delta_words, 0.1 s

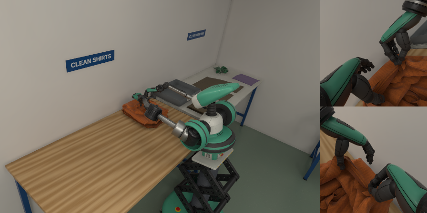R -8 1022 1819, -30 95 -6, -94 -28 20, 0, tips 16 38 123, 21 45 124, 6 47 125, -13 47 122, -28 49 109. L -73 1016 1752, -11 89 45, 39 45 -80, 82, tips 15 2 124, 21 -96 125, 4 -94 126, -13 -95 122, -28 -95 107. Base. Camera 1964, 6 51 86, 99 -11 0

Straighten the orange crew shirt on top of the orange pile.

R right 0t503523490i498487493m499491495l500500500 L right 1 up 3 near 2 open 2t500501500i500500500m500498499r500498499l501498499
